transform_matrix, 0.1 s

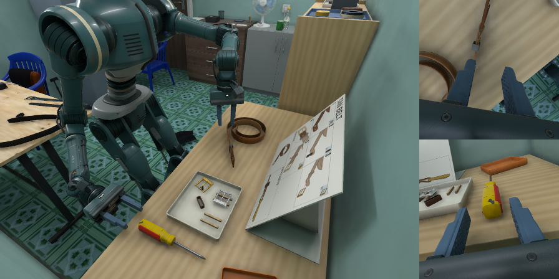R 319 -442 30, 100 -8 -1, -8 -100 0, 50. L 465 -56 146, 7 -12 -99, -88 -47 -1, 34. Base. Camera 650 -655 568, -30 72 -63, 92 38 -1
right matrix: 0.011 -0.079 0.997 0.319 0.000 -0.997 -0.079 -0.442 1.000 0.001 -0.011 0.030; gripper: 0.050
left matrix: 0.462 -0.884 0.070 0.465 -0.876 -0.467 -0.118 -0.056 0.137 -0.006 -0.991 0.146; gripper: 0.034
base: 0.000 0.000 0.000

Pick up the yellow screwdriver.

left matrix: 0.464 -0.884 0.048 0.478 -0.882 -0.467 -0.071 -0.065 0.085 -0.010 -0.996 0.121
